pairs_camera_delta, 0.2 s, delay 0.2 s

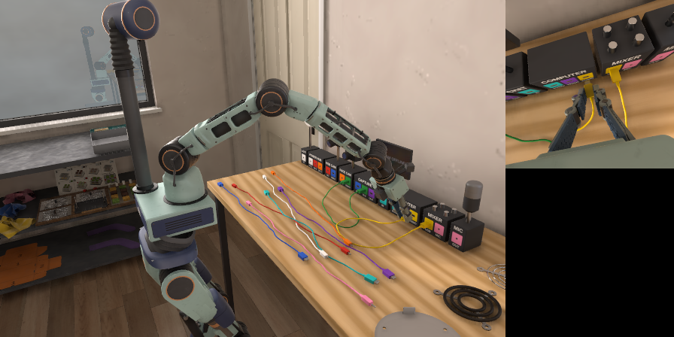R 509 155 1253, 52 69 50, 42 31 -86, 18. Base. Camera 685, -6 -93 -36

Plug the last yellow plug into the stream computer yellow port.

position x=+4 y=-1 z=+3 rotation rx=-0.2 ry=+0.3 rz=+0.6 grip=-18 | base forward=+0 left=+0 turn_left=+0.0
